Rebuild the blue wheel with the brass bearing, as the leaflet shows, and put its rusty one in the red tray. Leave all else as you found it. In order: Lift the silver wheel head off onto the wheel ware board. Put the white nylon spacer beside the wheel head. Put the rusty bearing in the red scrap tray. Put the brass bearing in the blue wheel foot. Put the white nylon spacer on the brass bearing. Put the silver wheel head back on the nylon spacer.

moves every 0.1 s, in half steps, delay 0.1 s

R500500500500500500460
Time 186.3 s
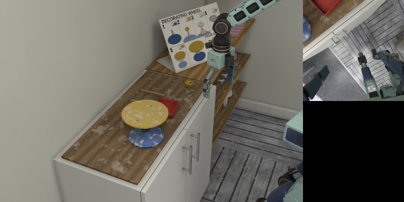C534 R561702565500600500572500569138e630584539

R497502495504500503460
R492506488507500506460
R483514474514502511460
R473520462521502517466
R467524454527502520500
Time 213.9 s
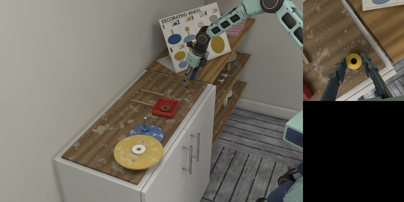C534 R539738647478595522572500569042e615622593

R451466410500496498500
R448466405500494498500
R448470407e478478457
R448470407500496500500
R448468405500494500500
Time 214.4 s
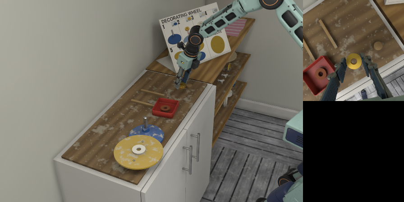C534 R526729624478595522569500572042e608614581

R449468404498494500500
R448468405498494502500
R448468407500494500500
R446468405500494500500
R446468405500494500500
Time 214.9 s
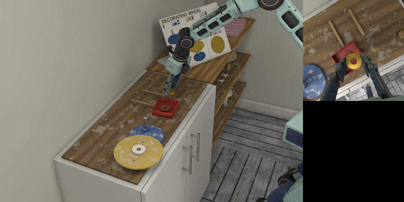C534 R512721599477595520566500576042e602610569

R448470405
R448472405500496502500
R447480403500494502500e469510463
R448492405500494500500e464520466
R447504403500496500500e459528461
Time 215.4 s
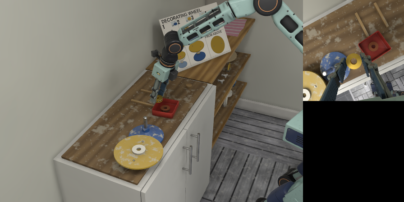C534 R499714576476595519563500578042e594610557

R450512408
R461510431500498502500
R475508454
R490504480
hold
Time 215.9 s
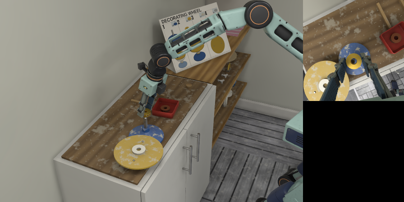C534 R486715552475595519560500580042e585617548

hold
hold
R500508500
R500516500
R500522500
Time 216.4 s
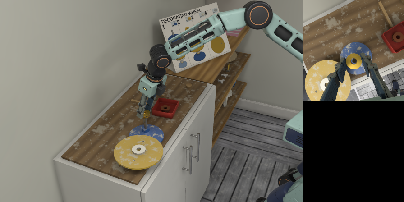C534 R486716552475595518560501580042e585618548

R500524500
R502536500
R500548502
R500544502
R500536502
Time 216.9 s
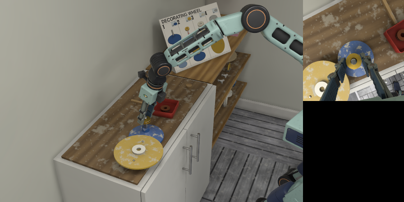C534 R486725552475595518560500580042e582621547

R500524502
R500518502
R500510502
R500506502502500500524
hold
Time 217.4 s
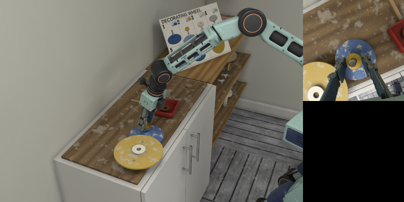C534 R486731552475595518560501580042e580623547

hold
hold
hold
hold
hold
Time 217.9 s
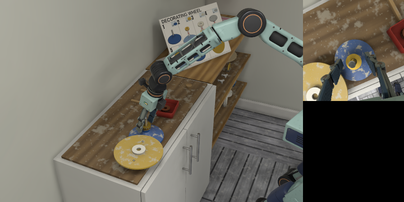C534 R486732552475595519560500580066e580624547

hold
R500482500
R498460498
R498430491498498500500
R498414481498494498503
R493422456500486500500
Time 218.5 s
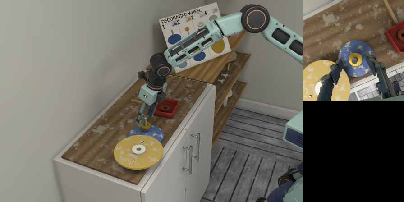C534 R486721551475595518559501581066e582620547

R489452426500478500500
R485494407500472498500e490508480
R485528403500472498500
R486546401500474500500
R485544403500476502500
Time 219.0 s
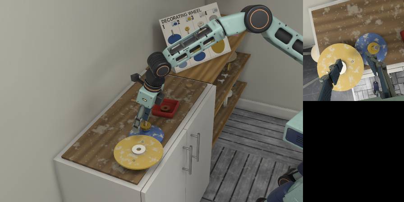C534 R482716529472595512540500592069e582619542

R490532429500484502500
R493520454500490500500
R497510477
hold
hold
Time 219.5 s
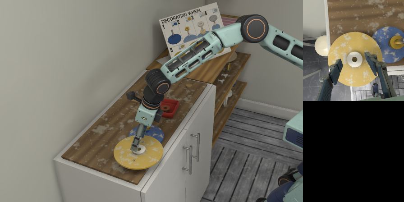C534 R480722515471595510529499596069e578624535

hold
R500510500500500502497
R500520500500500500497
R500528500500500500497
R500528502
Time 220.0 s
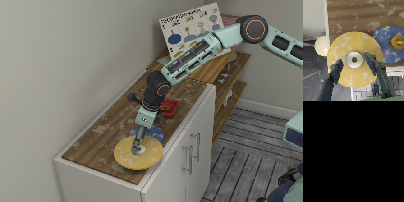C534 R480725515471595509530500596066e578625535

R500522502
R500516500
R500510500
R500506500
hold
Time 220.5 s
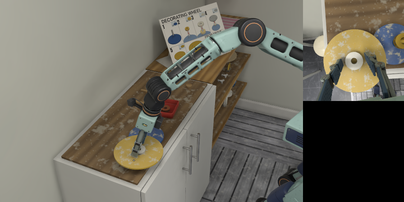C534 R480730515470595509530500596066e576627534

R500502500500500500460
R500500500500500500460
R500500500500500500460
R500500498500500500460
R500500498500500500490
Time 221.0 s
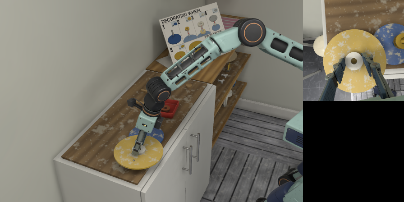C534 R480730515470595509530500596050e576627534

R500500500500500500490
R500500500500500500490
hold
R500500500
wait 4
R501482504
R503464513500504500500
R506446542498516500500
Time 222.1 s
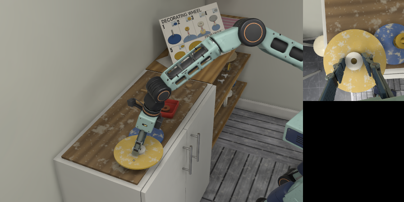C534 R480729515470595509530500596050e577626534

R510440571498526498500
R511442592500530498500
R515452597500530500500e523474535
R515474603500526500500
R515494603500522500500
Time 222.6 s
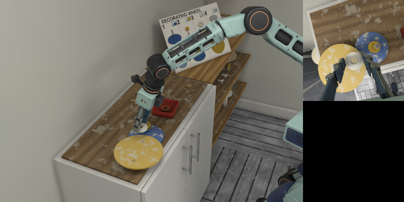C534 R483715533473595515549500587050e582618541

R511508576500514498500
R508510551502510498500
R505506526
hold
hold
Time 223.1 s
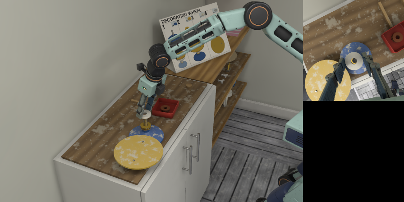C534 R486715552476595518560500580050e584618547

hold
R500510500
R500520500
R500528500
R500528500
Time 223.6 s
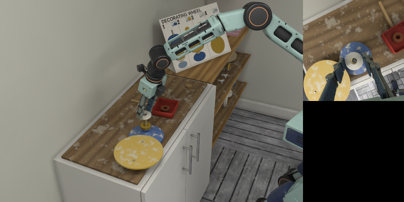C534 R486717552476595519560500580050e584618547

R500536500500500502500
R500540502
R500534502
R500522502
R500512500
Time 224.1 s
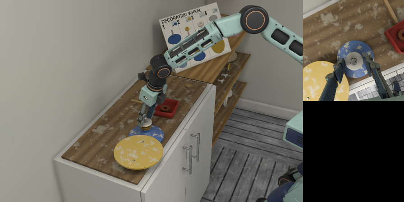C534 R486726552475595518560500580050e582621547

R500506502500500500522
R500504502
hold
hold
R500500498
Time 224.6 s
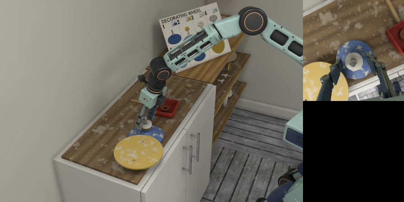C534 R486728552475595518560500580072e581622547

hold
hold
hold
R510488492
R519476479504500503510
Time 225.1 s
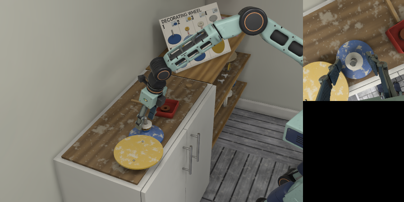C534 R486728552475595518560500580072e581622547

R531470451508502510500
R539478422515504517500e533440427
R538492404522506523500
R535504399525506528500
R532512396525506528500
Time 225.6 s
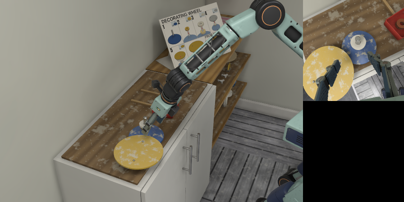C534 R495723534463588531562499578082e588610532

R533510399525506528500
R531510400524506530500
R531510398524506530500e519536379
R531514400526506530500e515552387
R529520410526508530500
